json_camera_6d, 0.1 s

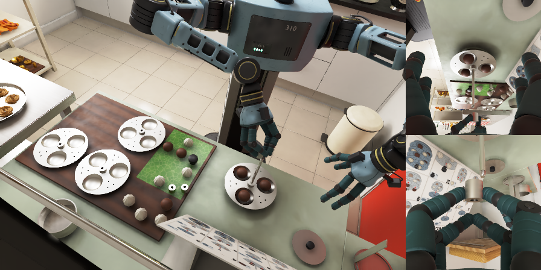R 165 46 709, 23 96 14, 90 -27 34, 16, tips 19 -15 130, 19 17 131, -19 5 127, -19 -6 127. L 352 126 707, -43 47 77, -37 69 -63, 112, tips 19 66 131, 19 -66 131, -19 -66 131, -19 66 131. Base. Camera 776, 9 -65 -76
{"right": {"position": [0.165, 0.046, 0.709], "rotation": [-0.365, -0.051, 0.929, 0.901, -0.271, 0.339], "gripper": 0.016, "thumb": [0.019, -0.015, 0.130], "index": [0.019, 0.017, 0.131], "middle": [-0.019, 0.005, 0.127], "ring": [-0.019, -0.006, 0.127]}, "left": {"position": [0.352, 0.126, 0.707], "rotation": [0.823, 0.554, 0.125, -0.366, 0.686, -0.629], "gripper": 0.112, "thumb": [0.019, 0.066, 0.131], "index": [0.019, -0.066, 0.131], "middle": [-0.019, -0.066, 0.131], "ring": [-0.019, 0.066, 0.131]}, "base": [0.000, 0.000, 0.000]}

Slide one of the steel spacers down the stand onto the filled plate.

{"right": {"position": [0.179, 0.050, 0.711], "rotation": [-0.342, -0.049, 0.939, 0.913, -0.254, 0.319], "gripper": 0.001, "thumb": [0.019, -0.001, 0.124], "index": [0.021, -0.007, 0.120], "middle": [-0.019, -0.007, 0.121], "ring": [-0.019, 0.005, 0.122]}, "left": {"position": [0.351, 0.126, 0.707], "rotation": [0.823, 0.554, 0.124, -0.366, 0.686, -0.629], "gripper": 0.112, "thumb": [0.019, 0.066, 0.131], "index": [0.019, -0.066, 0.131], "middle": [-0.019, -0.066, 0.131], "ring": [-0.019, 0.066, 0.131]}, "base": [0.000, 0.000, 0.000]}
